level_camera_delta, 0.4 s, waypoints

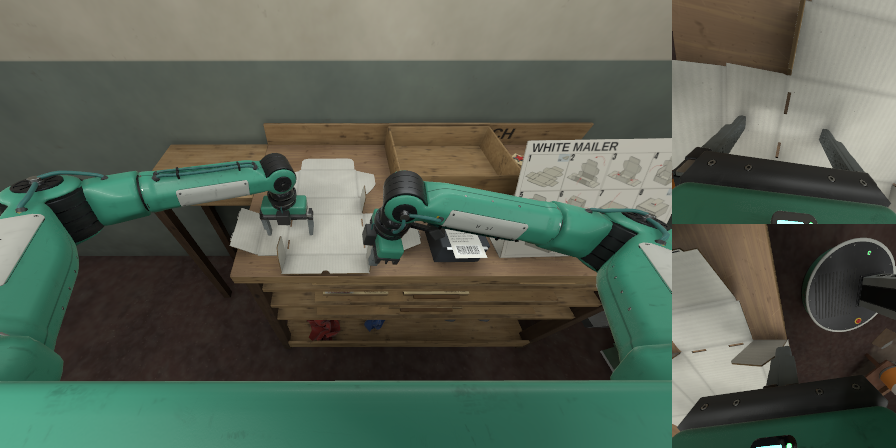R 89 517 317, -14 99 -1, 1 -1 -100, 0. L -132 575 452, 0 100 0, 100 0 1, 109. Base. Head 0 50. Camera 590, 0 77 64, 100 0 0

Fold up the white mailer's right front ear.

R499482560 L499513499499501500501 B500500500 E500500
